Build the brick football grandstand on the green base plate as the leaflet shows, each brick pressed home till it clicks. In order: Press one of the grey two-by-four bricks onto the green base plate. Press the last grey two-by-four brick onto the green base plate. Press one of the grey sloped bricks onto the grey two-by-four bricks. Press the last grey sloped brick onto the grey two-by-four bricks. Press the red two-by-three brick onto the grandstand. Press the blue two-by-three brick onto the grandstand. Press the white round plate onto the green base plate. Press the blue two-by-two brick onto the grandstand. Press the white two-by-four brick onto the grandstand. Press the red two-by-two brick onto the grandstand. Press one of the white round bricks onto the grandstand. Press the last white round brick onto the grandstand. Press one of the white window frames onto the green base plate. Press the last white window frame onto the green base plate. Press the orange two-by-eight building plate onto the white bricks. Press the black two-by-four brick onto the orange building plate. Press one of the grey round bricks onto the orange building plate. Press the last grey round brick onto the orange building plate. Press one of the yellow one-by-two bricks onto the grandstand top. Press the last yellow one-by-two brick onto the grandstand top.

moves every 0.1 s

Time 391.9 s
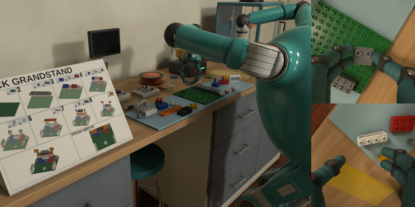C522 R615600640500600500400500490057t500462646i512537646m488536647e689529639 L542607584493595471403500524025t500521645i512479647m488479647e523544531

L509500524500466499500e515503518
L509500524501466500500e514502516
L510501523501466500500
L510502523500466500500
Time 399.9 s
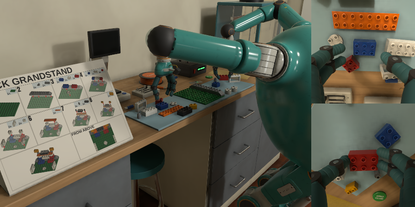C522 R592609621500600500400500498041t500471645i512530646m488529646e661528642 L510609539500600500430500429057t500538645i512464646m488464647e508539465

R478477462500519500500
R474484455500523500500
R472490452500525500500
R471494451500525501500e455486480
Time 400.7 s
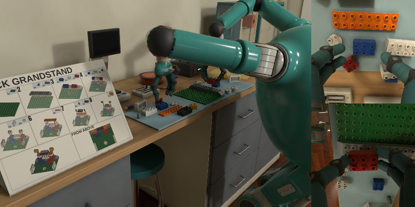C522 R569605582500600501422500562041t500471645i512530646m488529646e626517625 L510608539500600500430501429057t500538645i512464646m488464647e508539465

R486513475500513501500e475503484
R492514486499508501500e485505491
R497509495
hold
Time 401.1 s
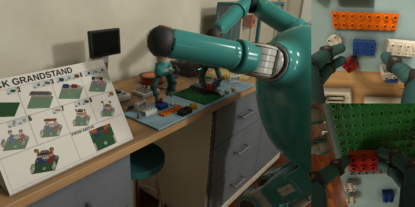C522 R566609576500600500429500570041t500471645i512530646m488529646e619519620 L510609539501600500430501429057t500538645i512464646m488464647e508539465

hold
R500500500
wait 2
R498503501500498500500
R497507501499496501500
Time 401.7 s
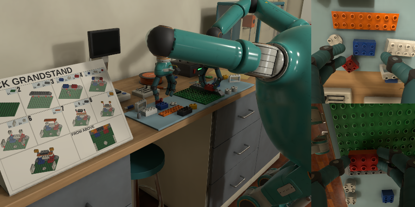C522 R566609576499600500428499569041t500471645i512530646m488529646e619519620 L510609539501600500430501429057t500538645i512464646m488464647e508539465

R498511501
R499513501
R500511501
R501508501
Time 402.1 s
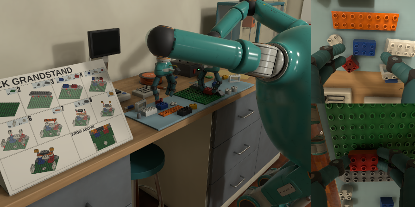C522 R565614577499600499426500567041t500471645i512530646m488529646e617522621 L510609539501600500430501429057t500538645i512464646m488464647e508539465

hold
R500502499
R501501499
R502501500
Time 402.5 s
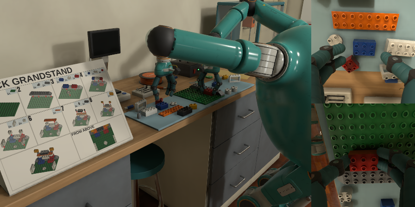C522 R566615577498600499426499567041t500471645i512530646m488529646e617523621 L510609539501600500430501429057t500538645i512464646m488464647e508539465

R502501501
R501501503
R499502502
R498501501
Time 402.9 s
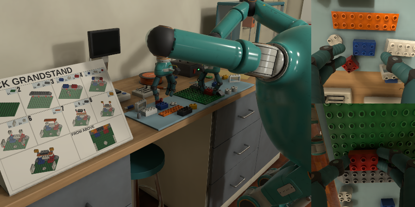C522 R566615577499600499426500567041t500471645i512529646m488529646e617523622 L510609539501600500430501429057t500538645i512464646m488464647e508539465

R498501500
R498502499
R499504499
R500507500
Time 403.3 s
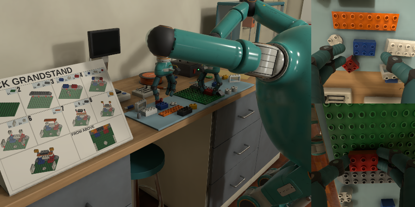C522 R566616577499600499426499567041t500471645i512529646m488529646e617523621 L510609539500600500430501429057t500538645i512464646m488464647e508539465

R501511501
R501514501
R501513501
Rt500528490i500479494m500478494
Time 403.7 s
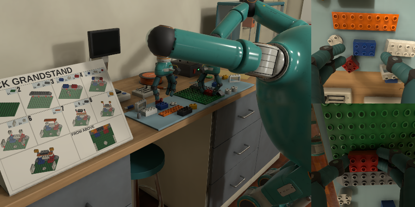C522 R566617577498600499426499567041t500471645i512529646m488529646e617524622 L510609539500600500430501429057t500538645i512464646m488464647e508539465

hold
hold
R500506501t500514496i500489498m500489498 L498507500
R499500501t500499500i500499500m500499500 L497514499
R499500501t500498500i500501500m500501500 L498519499
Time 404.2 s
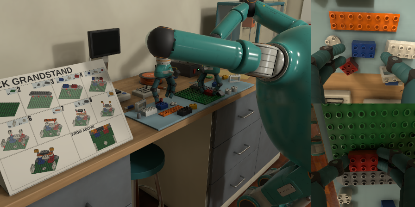C522 R566616577499600499426499567043t500470645i512529646m488529646e617524622 L510612539501600500430501429057t500538645i512464646m488464647e508540465

Rt500498500i500503500m500503500 L500519500t500496500i500504500m500504500
R500500500t500498500i500504500m500504500 L500516501t500495500i500505500m500505500
Rt500494500i500507500m500507500 L500511500t500495500m500505500
Rt500493500 Lt500495500i500505500m500505500
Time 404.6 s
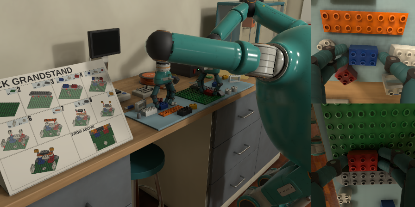C522 R566616577499600499426500567050t500466645i512534646m488533646e617524622 L510618539501600500430500429049t500534646i512467646m488468647e507542466

Lt500495500i500505500m500505500
Rt500498501 Lt500495500i500505500m500505500
Ri500501501 Lt500496499i500503499m500503499
Rm500501501 Lt500486497i500509498m500510498
Lt500478493i500516496m500516496
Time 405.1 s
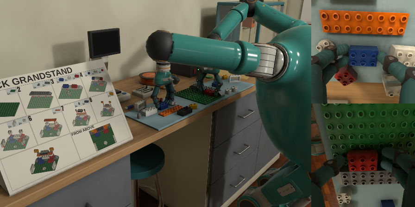C522 R566616577499600499426499567060t500461646i512538647m488537646e617524622 L510619539500600500430501429044t500531646i512470646m488470647e507542466

Lt500475491i500518495m500518495
Lt500475491i500520495m500520494
R500499500 L500499500t500474490i500522494m500522493
R500491500e503492498 L500491500t500473490i500523494m500523493
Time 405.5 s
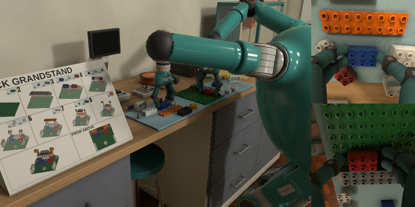C522 R566616577499600499426499567060t500461646i512538647m488538647e617524622 L510618539501600500430500429042t500529645i512470646m488471646e507542466

R502481502 L500480500i500523493
R511475513 L502466502500502500500t500472489m500523493
R521476526t500504500i500496500m500496500 L506458506499505500500
R529482537t500505500i500495500m500495500 L516467519499516501500
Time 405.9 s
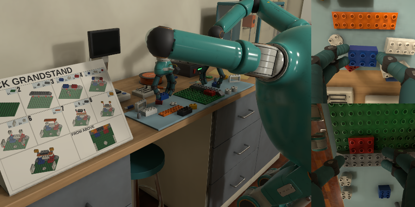C522 R570607583498600499426499567059t500462646i512537647m488538647e626518625 L511605540500600500428500431041t500529645i512471646m488471646e508538466

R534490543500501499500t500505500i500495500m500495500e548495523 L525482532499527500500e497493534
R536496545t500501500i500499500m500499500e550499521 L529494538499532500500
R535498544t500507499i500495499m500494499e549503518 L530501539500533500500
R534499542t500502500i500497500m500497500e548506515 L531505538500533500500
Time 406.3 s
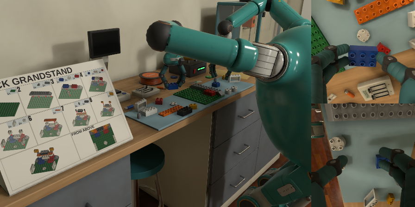C522 R585604602499600499427500568049t500466646i512533647m488533647e647518635 L522601555500600499405500469041t500529645i512471646m488471646e507537482

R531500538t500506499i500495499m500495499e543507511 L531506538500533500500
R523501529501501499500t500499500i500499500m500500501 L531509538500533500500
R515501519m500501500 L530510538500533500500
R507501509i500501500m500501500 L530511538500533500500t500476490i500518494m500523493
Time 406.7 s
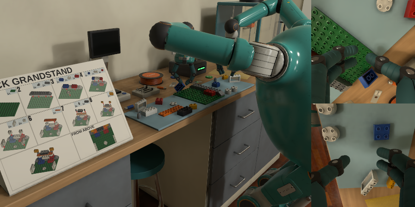C522 R595604615499600500427499569044t500469645i512530646m488530647e662521639 L535605572500600499402500518002t500507637i512488641m488487642e509540503

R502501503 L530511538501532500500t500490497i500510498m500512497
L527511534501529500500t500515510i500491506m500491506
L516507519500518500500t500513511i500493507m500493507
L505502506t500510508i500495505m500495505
